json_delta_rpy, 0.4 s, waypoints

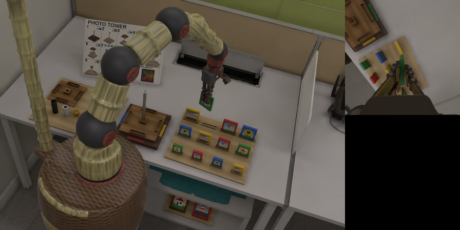R 673 -85 196, 0 0 -100, 99 -16 0, 11. Base. Camera -556 -586 1454, 60 33 -73, 56 -82 9

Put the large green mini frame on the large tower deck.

{"arm": {"position": {"x": -24.6, "y": 52.8, "z": 0.1}, "rotation": {"roll": -0.1, "pitch": 0.3, "yaw": -33.0}, "grip": 0.00}}
